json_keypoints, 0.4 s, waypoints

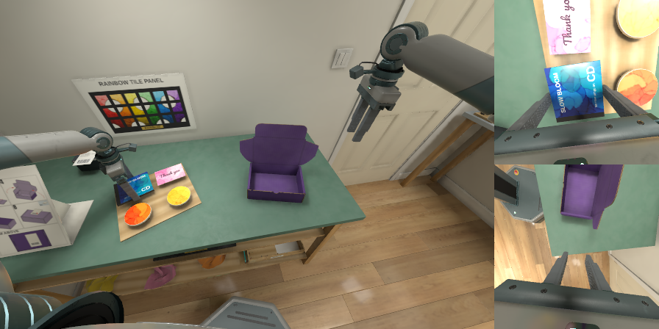R 673 -273 302, -1 0 -100, 100 7 -1, 44. L 516 574 38, 0 0 -100, -74 -67 0, 124. Base. Head 9 46. Camera 135 14 657, 69 10 -72, 15 -99 0
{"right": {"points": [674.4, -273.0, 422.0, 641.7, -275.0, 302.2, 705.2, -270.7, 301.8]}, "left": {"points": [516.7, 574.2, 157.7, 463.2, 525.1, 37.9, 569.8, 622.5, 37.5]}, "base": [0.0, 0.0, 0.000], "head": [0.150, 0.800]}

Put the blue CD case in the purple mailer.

{"right": {"points": [674.2, -273.1, 422.1, 641.6, -275.1, 302.3, 705.1, -270.8, 301.8]}, "left": {"points": [519.7, 557.0, 196.3, 470.5, 510.2, 76.7, 568.2, 602.6, 75.9]}, "head": [0.148, 0.800]}
